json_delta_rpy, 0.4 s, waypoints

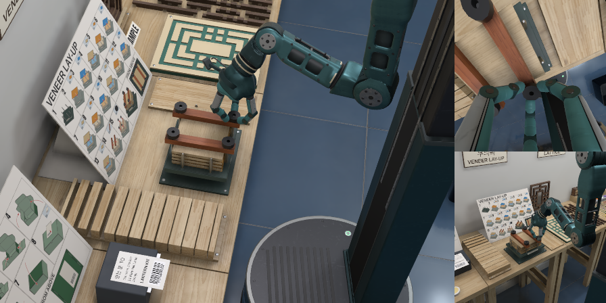R 355 -58 129, 0 0 -100, -92 -38 0, 25, tips 0 -19 152, 19 11 152, -18 11 150. Base. Camera 480 1251 1487, -6 -66 -75, -100 1 7

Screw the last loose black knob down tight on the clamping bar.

{"arm": {"position": {"x": -0.7, "y": -1.3, "z": -0.1}, "rotation": {"roll": 0.1, "pitch": -0.2, "yaw": -19.5}, "grip": 0.07, "thumb": {"thumb_x": 0.0, "thumb_y": 10.2, "thumb_z": -4.3}, "index": {"index_x": -11.6, "index_y": -7.9, "index_z": -6.0}, "middle": {"middle_x": 8.3, "middle_y": -5.3, "middle_z": -4.1}}}
